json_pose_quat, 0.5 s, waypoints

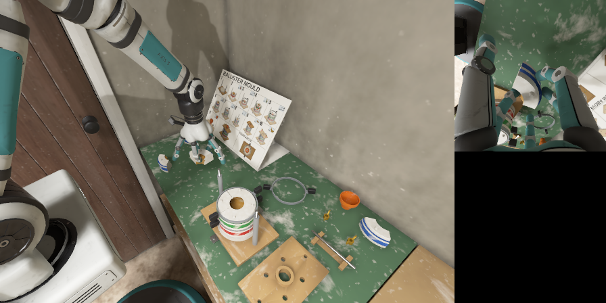R 526 128 130, 2 2 -100, 82 -57 1, 126, tips 0 -95 146, 27 -9 146, 17 24 147, -53 72 147, -21 -7 150. Base. Camera 207 -376 645, 50 56 -66, 71 -70 -6
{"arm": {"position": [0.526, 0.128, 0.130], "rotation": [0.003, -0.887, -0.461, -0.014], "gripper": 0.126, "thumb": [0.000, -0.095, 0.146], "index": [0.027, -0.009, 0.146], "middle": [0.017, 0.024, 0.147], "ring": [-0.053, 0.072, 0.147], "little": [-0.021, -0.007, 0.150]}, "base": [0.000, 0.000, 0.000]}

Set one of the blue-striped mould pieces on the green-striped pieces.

{"arm": {"position": [0.510, -0.021, 0.229], "rotation": [0.000, -0.893, -0.449, 0.005], "gripper": 0.111, "thumb": [0.000, -0.094, 0.145], "index": [0.020, -0.007, 0.144], "middle": [0.013, 0.019, 0.145], "little": [-0.011, -0.004, 0.147]}}
